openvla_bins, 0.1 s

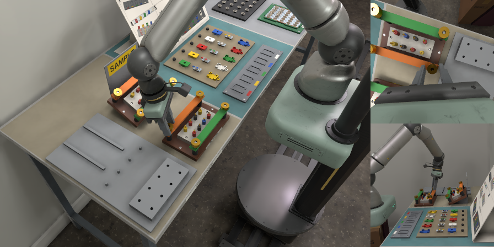R -48 7 880, 23 66 72, -20 75 -63, 35. Base. Camera 755, 2 -64 -77

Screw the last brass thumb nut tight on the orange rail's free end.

128 128 128 130 111 132 83 128 128 128
